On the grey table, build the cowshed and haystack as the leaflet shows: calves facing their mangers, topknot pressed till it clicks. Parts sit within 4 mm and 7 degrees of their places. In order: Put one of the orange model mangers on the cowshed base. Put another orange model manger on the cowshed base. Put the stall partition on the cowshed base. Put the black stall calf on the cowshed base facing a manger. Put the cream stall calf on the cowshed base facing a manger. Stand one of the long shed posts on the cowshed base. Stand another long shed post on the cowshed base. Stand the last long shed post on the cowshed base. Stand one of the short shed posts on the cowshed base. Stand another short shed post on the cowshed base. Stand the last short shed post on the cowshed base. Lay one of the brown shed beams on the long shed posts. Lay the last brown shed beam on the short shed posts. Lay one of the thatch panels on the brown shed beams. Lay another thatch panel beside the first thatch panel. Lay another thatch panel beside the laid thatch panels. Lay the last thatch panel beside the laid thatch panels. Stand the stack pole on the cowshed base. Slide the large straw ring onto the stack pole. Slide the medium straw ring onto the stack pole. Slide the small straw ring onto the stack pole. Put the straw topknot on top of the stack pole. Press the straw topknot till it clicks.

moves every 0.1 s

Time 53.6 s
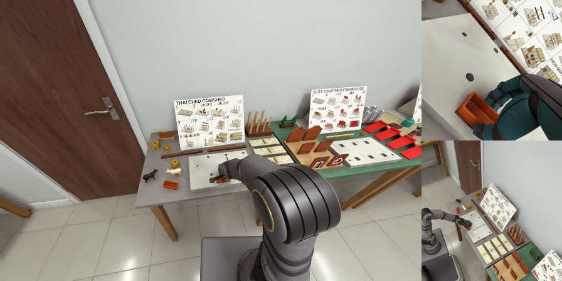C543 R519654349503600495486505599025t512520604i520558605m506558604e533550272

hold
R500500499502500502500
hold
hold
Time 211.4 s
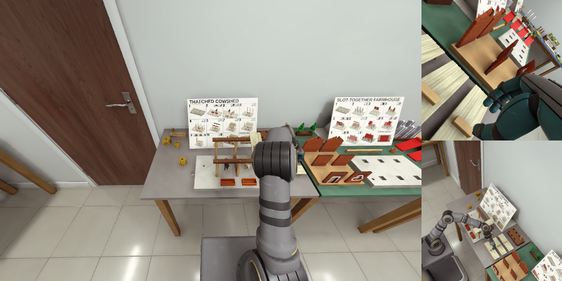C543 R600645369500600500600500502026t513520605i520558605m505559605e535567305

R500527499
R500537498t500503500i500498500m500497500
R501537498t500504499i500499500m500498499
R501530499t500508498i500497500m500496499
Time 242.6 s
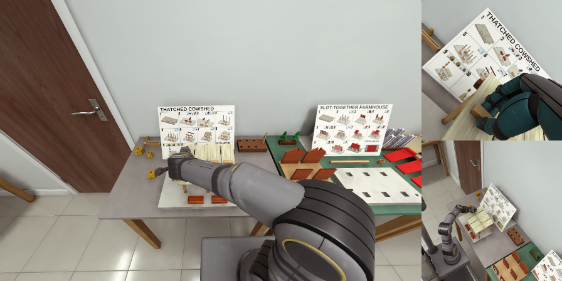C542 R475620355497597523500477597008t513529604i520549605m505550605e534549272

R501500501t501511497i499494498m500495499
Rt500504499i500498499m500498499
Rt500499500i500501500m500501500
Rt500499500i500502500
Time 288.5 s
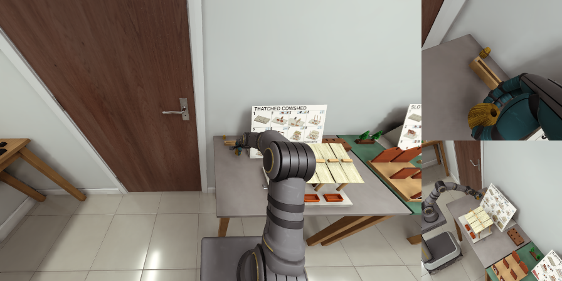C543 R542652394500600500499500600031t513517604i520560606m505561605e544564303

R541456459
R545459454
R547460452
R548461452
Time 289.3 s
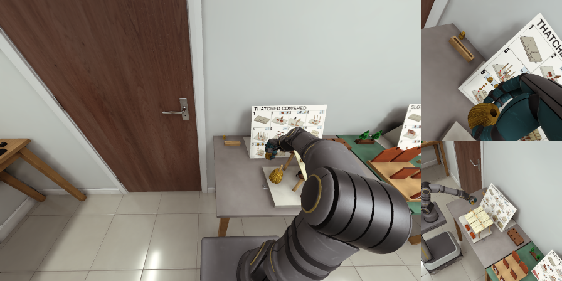C543 R571625364501600498499502600031t513517604i520560606m505561605e546549273

R544473456499499500500
R532489468
R518504483
R507510494
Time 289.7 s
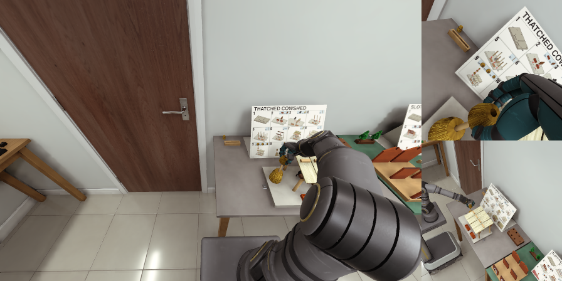C542 R581622354501600498498502600031t513517604i520560606m505561605e543548268

hold
hold
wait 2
R500501500
R501503501500500501500
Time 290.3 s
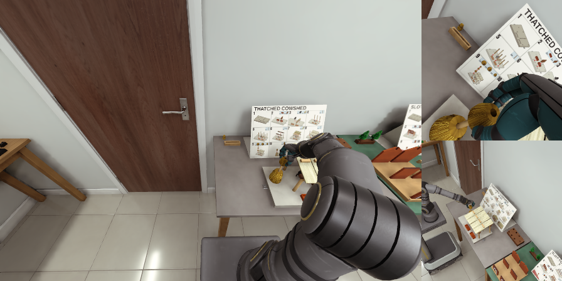C543 R581623354501600498498502600031t513517604i520560606m505561605e543549268

R501505501500500502500
R501506501
R501506501499501502500
R500506500499501502500
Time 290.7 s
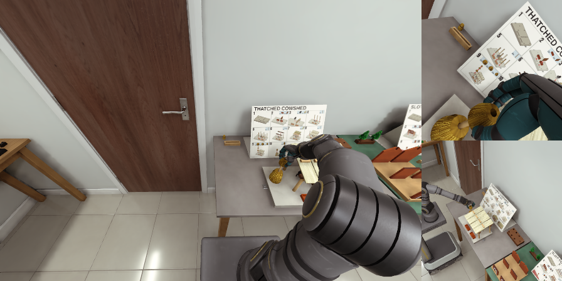C543 R581625354499600498498502600031t513517604i520560606m505561605e544549269

R500506501
R500506501500500501500
R500506501
R500505500
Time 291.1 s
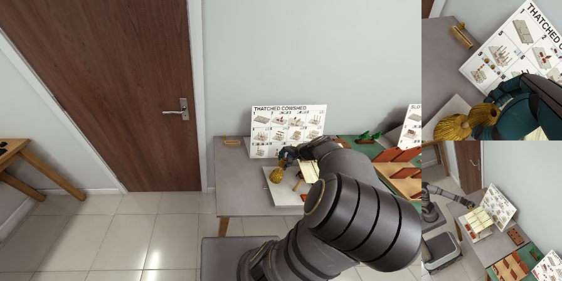C543 R581627354497600497498503600031t513517604i520560606m505561605e545549270

R501506500
R501506500
R501506501
hold
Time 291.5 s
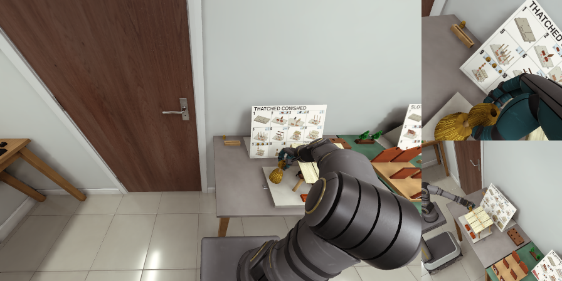C543 R581629354497600497498503600031t513517604i520560606m505561605e546549270

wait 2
R500500500
hold
R500501500
R500505500
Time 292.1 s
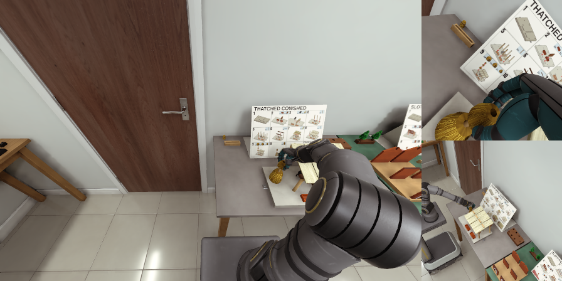C543 R581630354497600497498503600031t513517604i520560606m505561605e546549270

R500511500
R500519500
R500525501
R500522501
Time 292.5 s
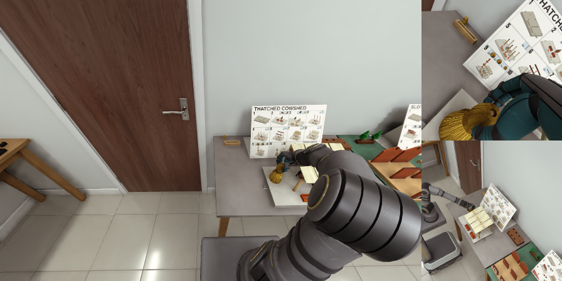C543 R581636354497600497498503600031t513517604i520560606m505561605e548550272

R500517500
R500509500
hold
hold
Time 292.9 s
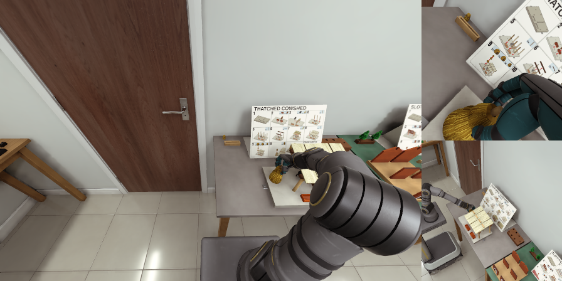C543 R581639354497600497498503600031t513517604i520560606m505561605e550550273

hold
R501501501t501511498i500494499m500495499
Rt500504500i500498500m500498500
Rt500499500i500501500m500501500
Rt500499500i499502500
R500499500t500499500i500502500m500502500
R500496500t500498500i500503500m500503500
R500490500t500495500i500507500m500506500
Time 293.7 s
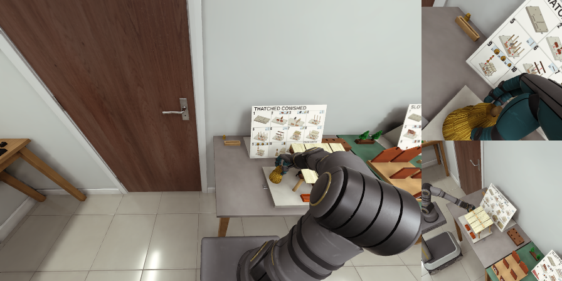C543 R581638354497600497498503600037t513514605i520563606m505564605e550550273

R500481501i500506500
R499466503499502500500t500497500i500504500
R495455507499504500500t500505500i500496500m500496500
R482463524501512502500t500506500
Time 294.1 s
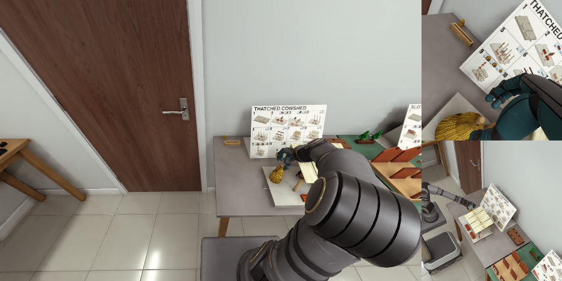C543 R580628355497600497501503600041t513512605i520566606m505566605e546549270

R469480543504520504500t500506500i500495500m500495500
R459498557507526505500m500499500
R454508564509528506500t500508499i500496499m500497499
R452512566510528507500t500501500i500498500m500499500
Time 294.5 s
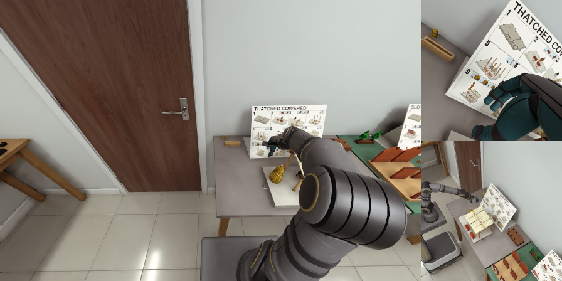C543 R568626372492600504529498596030t513519604i520562605m505562605e546550274

R450514567511527509500i500499500
R450515567511527510500
R451516566511526510500
R452516566510526510500
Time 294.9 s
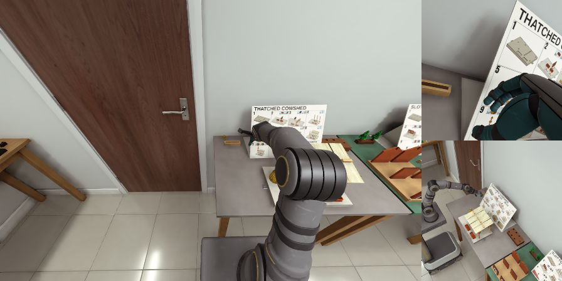C543 R552631394485597518556493583032t513518605i520561606m505562605e543554289

R453516565510525511500
R453517565511525513500
R454517564511524514500
R455519563510522514500
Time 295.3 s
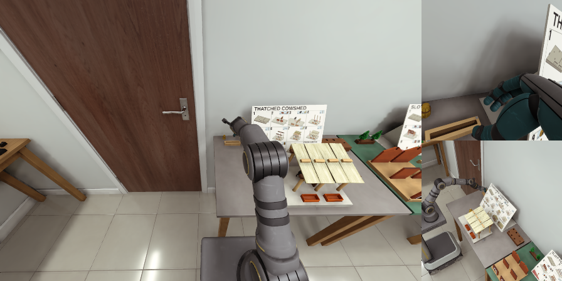C543 R536636416478592534577495563032t513517605i520561606m505562605e531566306

R459521558509519514500
R470525542508513511500
R483525524506507508500
R493519509
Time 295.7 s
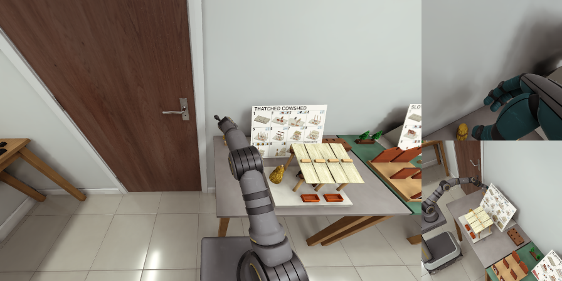C543 R528644429473586544586500551032t513517605i520561606m505562605e526583317

R499510503
R501504501501500500500
R501501500
hold
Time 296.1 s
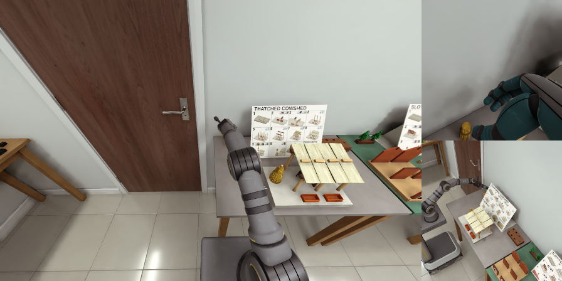C543 R528646430473585545586500551032t513517605i520561606m505562605e525585318

hold
R499506504
R496513509
R492526514
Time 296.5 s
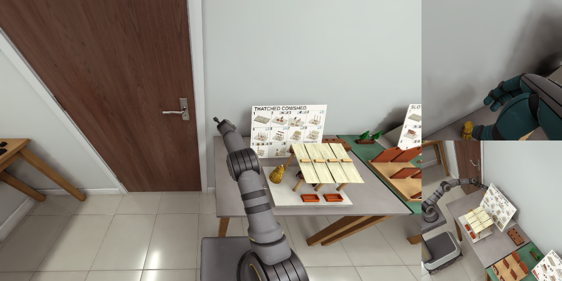C543 R525648431473585545586500551032t513517605i520561606m505562605e524586319

R490535517t500502500i500498500m500497500
R492536513t500504499i500497499m500498499
R496531508t500502500i500497500m500498500
R499519503t500505500i500495500m500495500
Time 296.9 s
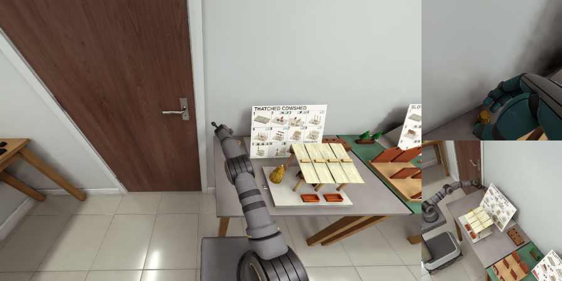C543 R524659435473585545586500551027t513520604i520559605m505560605e525599323

hold
Rt500504500i500495500m500495500
Rt500504500i500494500m500495500
Rt500504500i500494500m500495500
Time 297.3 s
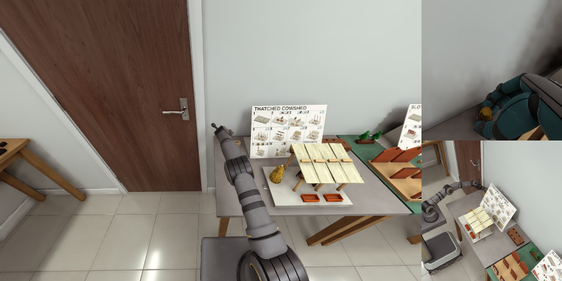C543 R524661436473585545586500551016t513524605i520552606m505554605e525601324

Rt500504500i500494500m500495500
Rt500499500i500494500m500501500
Rt500504499i500498499m500498499
Rt501510497i499497498m500496498
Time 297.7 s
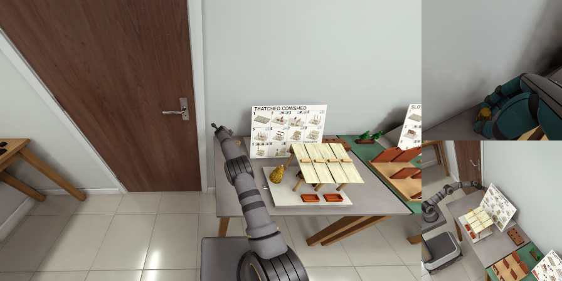C543 R524661436473585545586500551014t513524605i521549606m505552605e525601324

Rt501513496i499497498m500495498
Rt501510498m500496499
Rt501510497i499495498m500496498
hold
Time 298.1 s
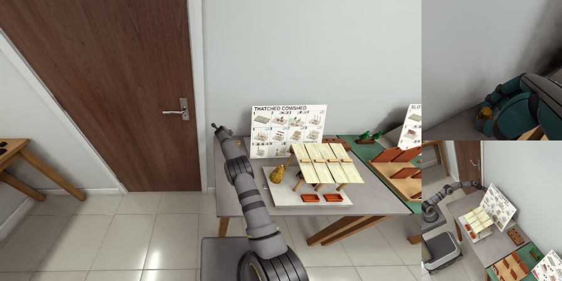C543 R524661435473585545586500551012t513526604i520550605m505552605e525601324

hold
R501492500
R502483498
R508468489497499499500
